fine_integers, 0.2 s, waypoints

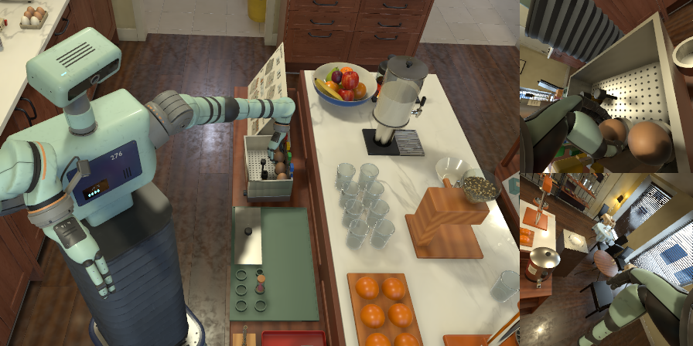R 431 -181 736, 0 0 -100, 100 0 0, 81, tips 13 -10 103, 18 89 104, 3 90 105. L 16 699 102, 21 22 -95, -23 96 17, 36, tips 13 -15 105, 17 -63 105, 3 -64 105. Base. Camera 879 -260 1420, -47 47 -74, 66 75 5
43141,-18084,73626,22215,22212,7,8060,1260,-1035,10330,1784,8898,10428,339,8962,10528,1558,69857,10228,-2999,28713,2951,3605,1331,-1515,10460,1733,-6344,10540,325,-6418,10511,0,0,0

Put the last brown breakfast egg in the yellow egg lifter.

43090,-18144,73628,22216,22213,21,8060,1258,-1031,10331,1784,8896,10429,337,8960,10529,1474,69842,10067,-3005,28726,2997,2150,1276,-2610,10264,1695,-5610,10410,348,-6011,10422,6,-7,-4
